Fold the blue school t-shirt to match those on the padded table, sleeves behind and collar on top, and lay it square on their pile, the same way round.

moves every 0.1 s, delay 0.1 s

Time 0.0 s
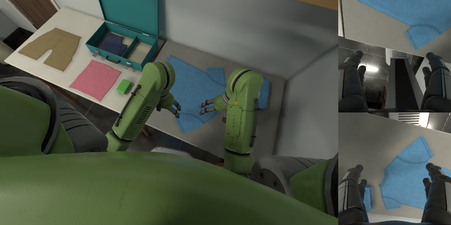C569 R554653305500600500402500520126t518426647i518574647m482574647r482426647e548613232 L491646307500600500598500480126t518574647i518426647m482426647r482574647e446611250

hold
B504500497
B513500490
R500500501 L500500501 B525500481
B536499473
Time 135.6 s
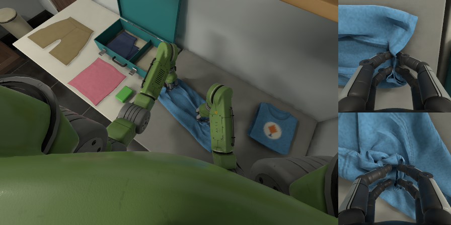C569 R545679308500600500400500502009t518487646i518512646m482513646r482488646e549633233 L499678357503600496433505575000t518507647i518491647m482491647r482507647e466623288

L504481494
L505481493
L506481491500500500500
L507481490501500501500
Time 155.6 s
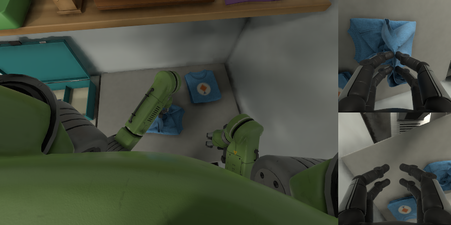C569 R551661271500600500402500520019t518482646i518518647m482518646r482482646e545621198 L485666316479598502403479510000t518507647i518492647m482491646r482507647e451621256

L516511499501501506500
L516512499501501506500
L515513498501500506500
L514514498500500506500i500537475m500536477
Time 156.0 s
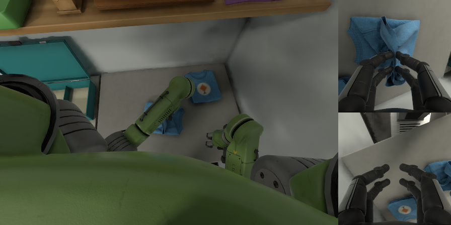C569 R551661271500600500402500520019t518482646i518518647m482518646r482482646e545621198 L492671315470595504405469510000t518507647i518492647m482491646r482508647e455622260

L514514498500500506500
L513514498501500505500
L512514499501500505500
L511514499501500505500
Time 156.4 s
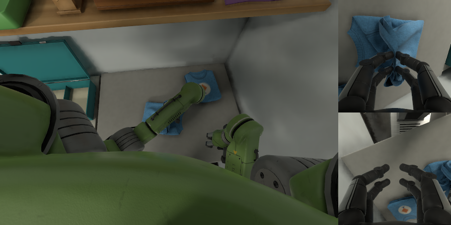C569 R551661271500600500402500520019t518482646i518518647m482518646r482482646e545621198 L497677315461592504408461510000t518507647i518492647m482491646r482508647e461623264

L510514499501500505500
L509514499501500505500
L508514498500500505500
L507513498500500504500
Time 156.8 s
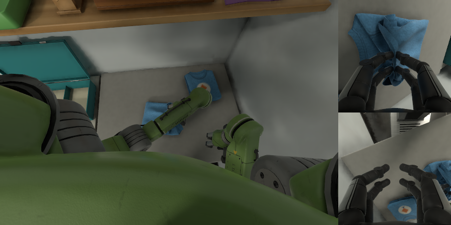C569 R551661271500600500402500520019t518482646i518518647m482518646r482482646e545621198 L502684314453588505412453509000t518507647i518492647m482491646r482508648e467625268

L507512499501501503500
L506511499501501503500
L504509500500500503500
L502505500500500501500
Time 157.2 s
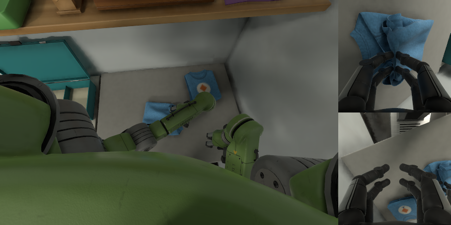C569 R551661271500600500402500520019t518482646i518518647m482518646r482482646e545621198 L504689314448585506415448509000t518507647i518492647m482491646r482508648e472627270

hold
hold
L499499499
hold
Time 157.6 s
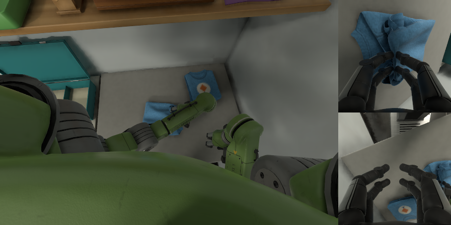C569 R551661271500600500402500520019t518482646i518518647m482518646r482482646e545621198 L505690314448585506416447509000t518507647i518492647m482492646r482508648e473627270

hold
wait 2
L502501499500500502500
L504503499500500503500
L506505499501500504500
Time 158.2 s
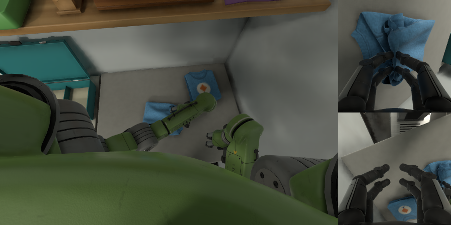C569 R551661271500600500402500520019t518482646i518518647m482518646r482482646e545621198 L505690314447584506416446509000t518507647i518492647m482492646r482508648e473627270

L507505500501500505500
L507506499500500505500
L507506499500500505500
L507507499501500505500
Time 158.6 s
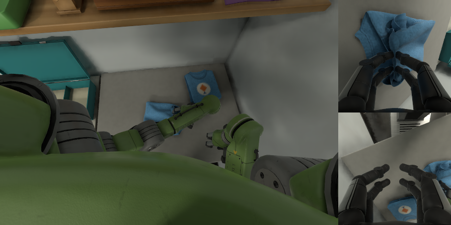C569 R551661271500600500402500520019t518482646i518518647m482518646r482482646e545621198 L508692314441580506420441509000t518507647i518492647m482492646r482508648e479626273

L506507499501500505500
L505507499501500505500
L504507499501500504500
L503506499500500503500
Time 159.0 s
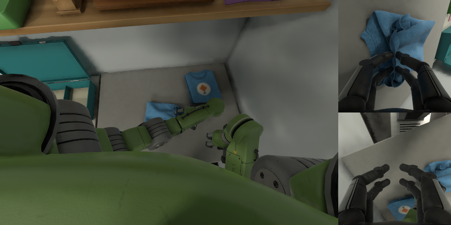C569 R551661271500600500402500520019t518482646i518518647m482518646r482482646e545621198 L510695313434575507425434508000t518507647i518492647m482492646r482508648e486626275

L502504499500500503500
hold
hold
hold
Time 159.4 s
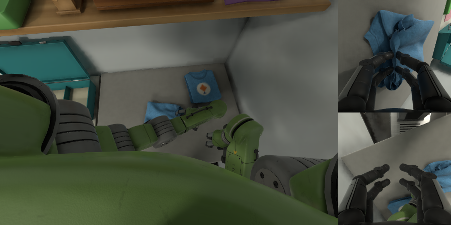C569 R551661271500600500402500520019t518482646i518518647m482518646r482482646e545621198 L511697313431572507429430508000t518507647i518492647m482492646r482508648e490625276

hold
L500500500
hold
hold
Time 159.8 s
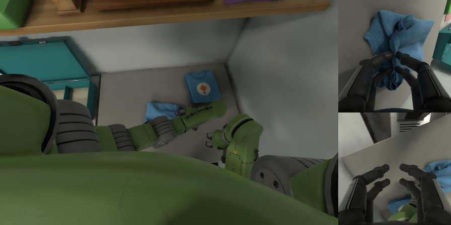C569 R551661271500600500402500520019t518482646i518518647m482518646r482482646e545621198 L512697313431572507428431508000t518507647i518492647m482492646r482508648e490626276

hold
L499499499t500475485i500533479m500531480r500466477
L499498499t500492493i500514491m500513492r500485490
L499497499t500512499i500491499m500490500r500509498
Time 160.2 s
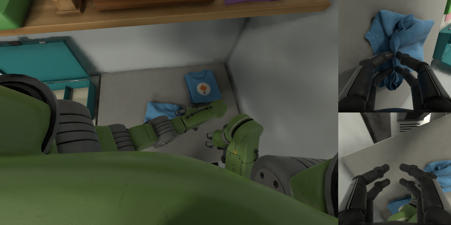C569 R551661271500600500402500520019t518482646i518518647m482518646r482482646e545621198 L512697313431572507428431508000t518507647i518492647m482492646r482508648e490626276

L500497500t500519499i500482500m500481501r500518499
L502498500t500520501i500478502m500479502r500520500
L503498499t500512500i500485501m500486501r500515501
L504498499t500503500i500495500m500495500r500505500
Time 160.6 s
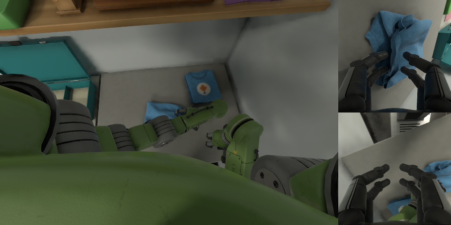C569 R551661271500600500402500520019t518482646i518518647m482518646r482482646e545621198 L512696313431572507428431508035t518526646i518475647m482475647r482525646e490625276

L505498499t500499500m500500499
L508498499i500501500m500501500r500499500
L510498499
L511497499
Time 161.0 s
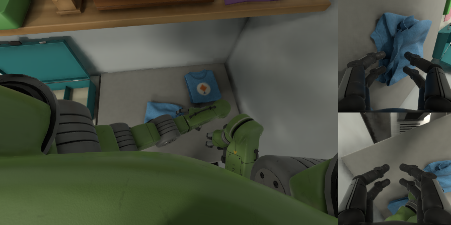C569 R551661271500600500402500520019t518482646i518518647m482518646r482482646e545621198 L516695313431572507428431508038t518527646i518473646m482473646r482527646e493624277

L510495498
L508492498
L506490499
L502490499500500498500
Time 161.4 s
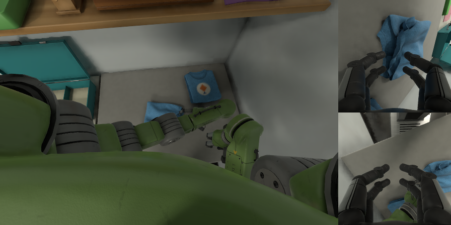C569 R551661271500600500402500520019t518482646i518518647m482518646r482482646e545621198 L520693312431572507428431508037t518527646i518473646m482473647r482527646e497622278

L498490500500500496500
L495490500500500495500
L494489500499500495500
L492489500499500495500
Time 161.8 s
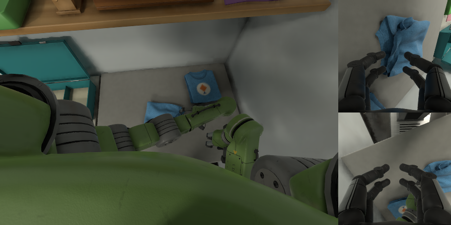C569 R551661271500600500402500520019t518482646i518518647m482518646r482482646e545621198 L519689312436576507424435508037t518527646i518473646m482473647r482527646e493621277

L491488500499500494500
L490488501499500493500
L489488501499499493500
L487489501499499493500
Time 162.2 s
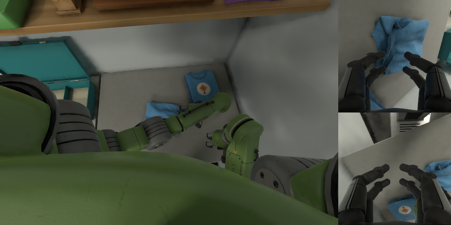C569 R551661271500600500402500520019t518482646i518518647m482518646r482482646e545621198 L516684313444582506418443509037t518527646i518473646m482473647r482527646e485621274

L486489501499500492500
L484490501500500492500
L482491501500500492500
L480492501499500492500
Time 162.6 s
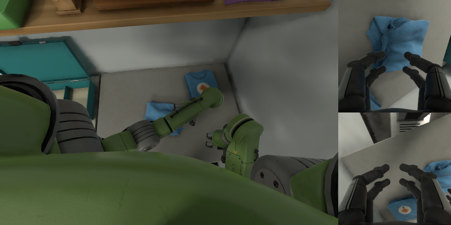C569 R551661271500600500402500520019t518482646i518518647m482518646r482482646e545621198 L511679313455589505412454509037t518527646i518473646m482473647r482527646e475622271

L479492502499500492500
L477493502499500492500
L476495502499500492500
L475496502499500492500
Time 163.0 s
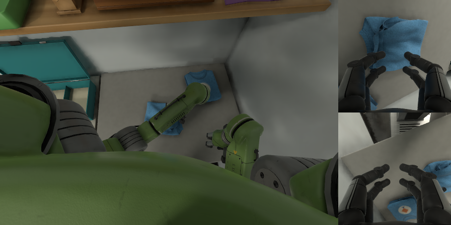C569 R551661271500600500402500520019t518482646i518518647m482518646r482482646e545621198 L502676314467594504406467510037t518527646i518473646m482473647r482527646e463624266

L474497502499500492500
L473498503499499492500
L472499503499500492500
L472500502499500493500
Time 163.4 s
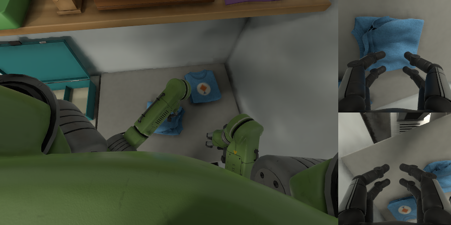C569 R551661271500600500402500520019t518482646i518518647m482518646r482482646e545621198 L491675315480598502403479510037t518527646i518473646m482473647r482527646e454626259

L472501502499500493500
L473501502500500493500
L474502502500500494500
L476503502499500495500
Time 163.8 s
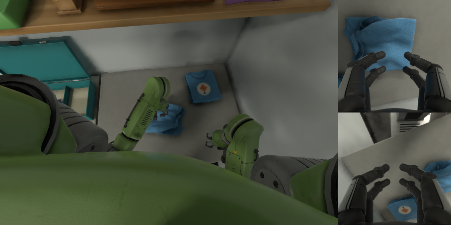C569 R551661271500600500402500520019t518482646i518518647m482518646r482482646e545621198 L480675316491600501401491511037t518527646i518473646m482473647r482527646e448628251

L477503502499500495500
L479502502500500495500
L481503502500500496500
L489502501
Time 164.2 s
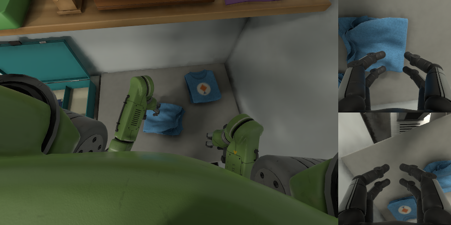C569 R551661271500600500402500520019t518482646i518518647m482518646r482482646e545621198 L471677317499600500401499511037t518527646i518473646m482473647r482527646e448628246

hold
hold
hold
hold
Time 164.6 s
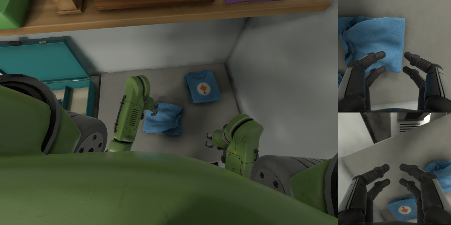C569 R551661271500600500402500520019t518482646i518518647m482518646r482482646e545621198 L469677317500600500401500511037t518527646i518473646m482473647r482527646e448628245

hold
L501500500 B500500502
L503500501500501500500 B500500505
L505500502500502500500 B500500508
L508500502500502500500 B500500511
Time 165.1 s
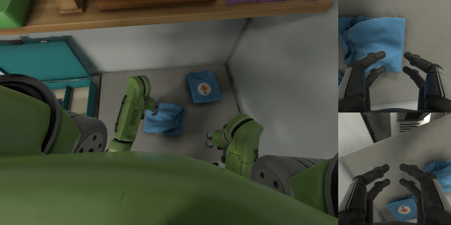C569 R551661271500600500402500520019t518482646i518518647m482518646r482482646e545621198 L470677318500600500401500512037t518527646i518473646m482473647r482527646e448629245

L510500503500503500500 B500500515
L511499503500504500500 B500500518
L512499503500504500500 B500500519
L513500503500504499500 B500500521
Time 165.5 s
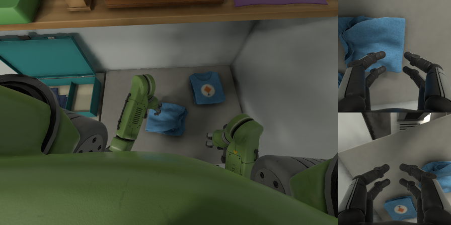C569 R551661271500600500402500520019t518482646i518518647m482518646r482482646e545621198 L474677319500600500401500517037t518527646i518473646m482473647r482527646e449629248

L514500503500504499500 B500500522
L514500503500504500500 B500500522
L514500503500505500500 B500500522
L514500502500505500500 B500500522
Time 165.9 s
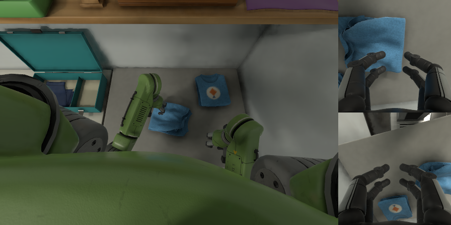C569 R551661271500600500402500520019t518482646i518518647m482518646r482482646e545621198 L480677320500600500403500523037t518527646i518473646m482473647r482527646e449629251

L513499502500504499500 B500500521
L512499501500503499500 B500500518
L510500501500503500500 B500500516
L508500501500503500500 B500500513
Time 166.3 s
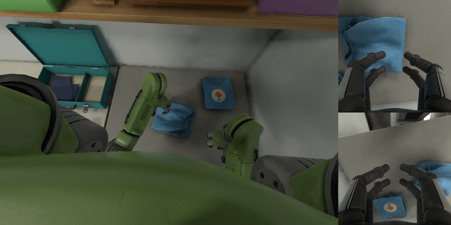C569 R551661271500600500402500520019t518482646i518518647m482518646r482482646e545621198 L485677321500600500404500528037t518527646i518473646m482473647r482527646e450630254

L506499501 B500500510
L504500500500501500500 B500500507
L502500500
hold
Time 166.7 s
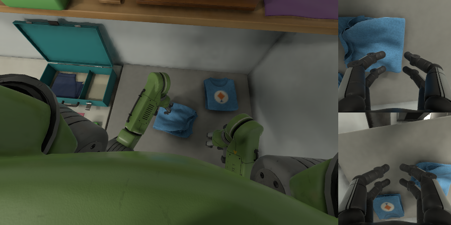C569 R551661271500600500402500520019t518482646i518518647m482518646r482482646e545621198 L488677321500600500405500531037t518527646i518473646m482473647r482527646e451630256

hold
L498503500500500499500m500501500r500499500
L496507501499500498500t500498500i500503500m500503500r500497500
L495509502499500497500t500494499i500510498m500510498r500490498
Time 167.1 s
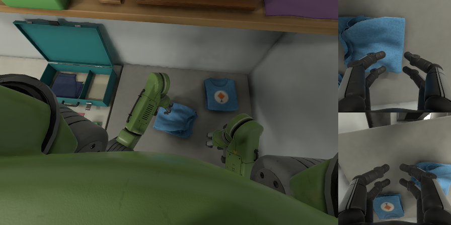C569 R551661271500600500402500520019t518482646i518518647m482518646r482482646e545621198 L487678321501600500405501531037t518527646i518473646m482474647r482526646e451630256

L495511502499500497500t500499500i500502500m500502500r500498500
L495512502499500497500m500499500r500501500
L495514502499500496500t500502501i500496501m500496501r500504501
L495515502499500496500
